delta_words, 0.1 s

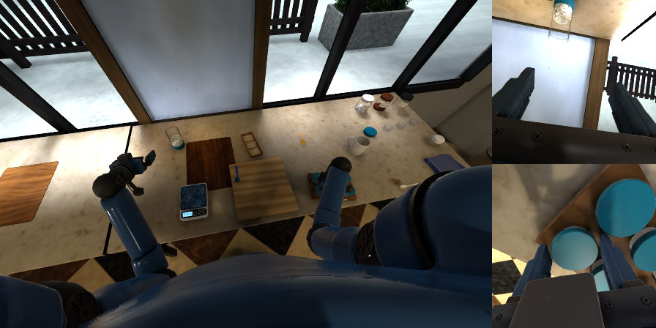R 385 838 386, 0 100 0, 57 0 82, 63. L -422 581 408, -15 53 83, -98 0 -18, 94. Base. Head -10 57. Camera 894, 0 84 54, 100 0 0

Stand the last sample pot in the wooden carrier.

R down 1 tipaway 0 open 6 L right 0 B500500500 E500500
